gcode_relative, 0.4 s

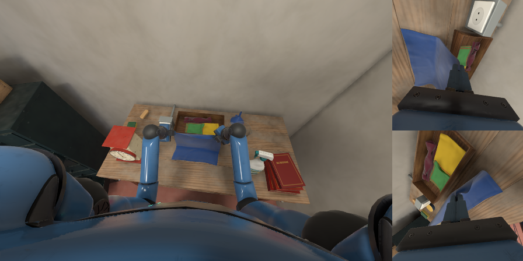R 518 -62 205, 35 33 -88, -57 -67 -47, 4. L 517 201 208, 54 -20 -82, 84 6 54, 3. Base. Camera 101 8 885, 55 7 -83, 12 -99 0

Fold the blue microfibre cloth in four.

T1 G91 G1 X26.6 Y3.2 Z-27.0 A-5.4 B1.1 C2.7 S4.8
T2 G91 G1 X25.3 Y1.4 Z-28.1 A3.1 B0.6 C0.9 S3.5
